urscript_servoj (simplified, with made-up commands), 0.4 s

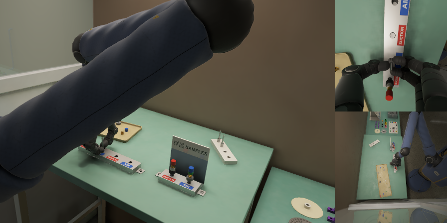R joints 13 127 -8 136 -67 29 2, 422 -526 21, 1 0 -100, -69 73 -1, 2, tips 0 -14 159, 15 13 160, -15 8 159. Torso joints 433. Base. Camera -394 -479 501, 88 -30 -37, -28 -95 9
servoj([0.2345, 2.2248, -0.1346, 2.3767, -1.1659, 0.5137, 0.0329])
rq_move(252)
set_thumb([0.000, -0.014, 0.159])
set_index([0.015, 0.013, 0.160])
set_middle([-0.015, 0.008, 0.159])
set_torso([0.433])
set_base([0.000, 0.000, 0.0000])

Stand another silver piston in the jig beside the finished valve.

servoj([0.2349, 2.2255, -0.1337, 2.3762, -1.1659, 0.5145, 0.0328])
rq_move(249)
set_thumb([0.000, -0.015, 0.159])
set_index([0.015, 0.014, 0.160])
set_middle([-0.015, 0.010, 0.159])
set_base([0.000, 0.000, -0.0001])
